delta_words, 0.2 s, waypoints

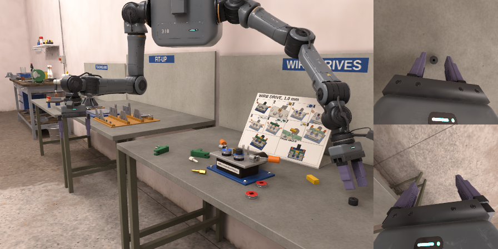R -471 305 1250, 0 100 -4, -92 -2 -40, 94. L 507 374 866, 19 91 -38, -89 0 -46, 48. Base. Camera 442, 0 21 98, 100 1 0

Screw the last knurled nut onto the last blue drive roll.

R right 0 L right 2 down 6 near 1 tipaway 0 B500500500
